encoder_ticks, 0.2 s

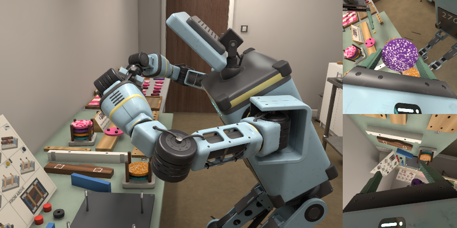R joints 111 68 -60 112 113 -61 -55, 523 -225 235, 35 71 -61, -90 7 -43, 104. L joints 119 32 -66 94 131 -79 104, 459 21 258, -35 -71 -60, -69 63 -34, 91. Torso joints 352. Base. Camera 448 1102 604, -10 -94 -32, -100 10 2
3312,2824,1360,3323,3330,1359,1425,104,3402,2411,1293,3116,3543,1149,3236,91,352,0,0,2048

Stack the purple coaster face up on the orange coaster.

3339,2813,1332,3310,3265,1297,1519,104,3425,2392,1274,3109,3504,1093,3188,81,352,0,0,2048
